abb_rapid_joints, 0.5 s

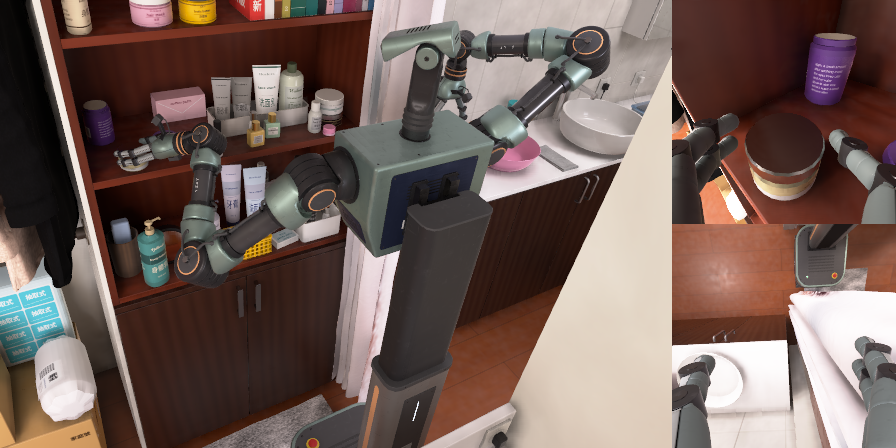R joints 16 131 135 -49 75 124, 314 -326 1388, 0 0 -100, 0 100 0, 126, tips 0 -75 146, 12 74 147, -12 74 147. L joints 13 44 124 -8 -89 139, 554 509 1348, 67 66 -34, 69 -72 -4, 86, tips 0 52 146, 12 -50 147, -12 -52 147. Torso joints 925. Camera -773 709 2120, 67 -43 -61, -48 -87 8
T_ROB_R: MoveAbsJ [15.7,131.1,135.3,-48.7,75.0,123.7], vmax, fine, tool0;
T_ROB_R: g_MoveTo 126.1;
T_ROB_R: Set_thumb [0.0,-74.9,145.6];
T_ROB_R: Set_index [11.5,73.6,146.7];
T_ROB_R: Set_middle [-11.5,73.6,146.7];
T_ROB_L: MoveAbsJ [13.0,44.2,124.4,-8.2,-88.8,138.9], vmax, fine, tool0;
T_ROB_L: g_MoveTo 85.9;
T_ROB_L: Set_thumb [0.0,52.0,145.6];
T_ROB_L: Set_index [11.5,-49.9,146.7];
T_ROB_L: Set_middle [-11.5,-52.1,146.7];
Set_torso [925.4];

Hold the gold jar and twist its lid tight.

T_ROB_R: MoveAbsJ [15.6,131.3,135.3,-48.6,74.8,123.6], vmax, fine, tool0;
T_ROB_R: Set_middle [-11.5,73.6,146.8];
T_ROB_L: MoveAbsJ [3.9,39.3,123.3,-23.1,-77.1,146.5], vmax, fine, tool0;
T_ROB_L: g_MoveTo 85.8;
T_ROB_L: Set_thumb [0.0,51.9,145.6];
T_ROB_L: Set_index [11.5,-50.0,146.3];
